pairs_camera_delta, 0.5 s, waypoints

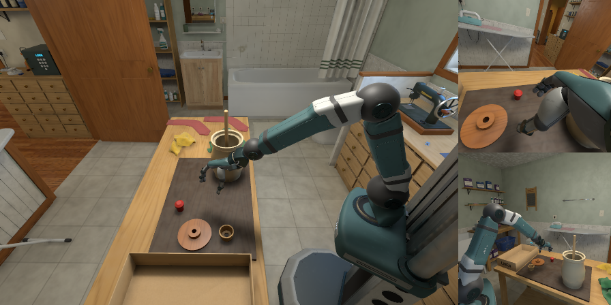R -73 127 815, -31 90 31, -74 -43 51, 74, tips 15 2 124, 21 91 125, 4 92 125. Camera 799, -1 -78 -62

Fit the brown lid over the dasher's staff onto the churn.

position x=-59 y=+140 z=+1 rotation rx=+3.7 ry=-8.3 rz=-9.3 grip=-1 thumb thumb_x=+0 thumb_y=+0 thumb_z=+0 index index_x=+0 index_y=+0 index_z=+0 middle middle_x=+0 middle_y=+0 middle_z=+0
